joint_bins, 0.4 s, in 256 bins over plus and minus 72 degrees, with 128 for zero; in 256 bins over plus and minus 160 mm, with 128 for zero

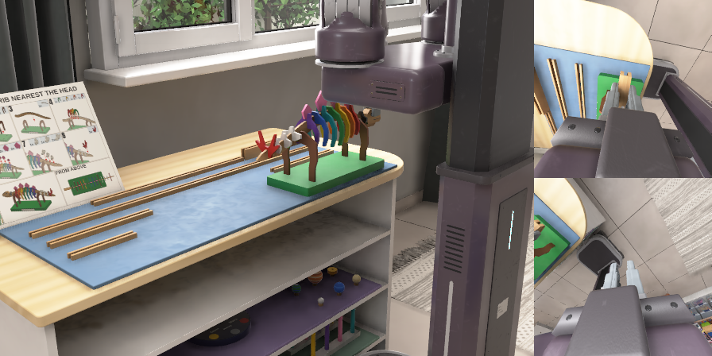R joints 71 -10 52 109 0 28 -43, 145 -441 1008, 0 0 -100, -47 -88 0, 16. L joints -60 65 18 47 0 50 -30, 328 -276 885, 0 1 -100, -100 1 0, 17. Torso joints 780. Base. Camera -695 1192 1280, 66 -68 -31, -72 -69 -2

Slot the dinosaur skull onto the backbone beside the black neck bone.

128 128 128 128 128 128 128 45 128 128 128 128 128 127 128 87 128 128 128 128
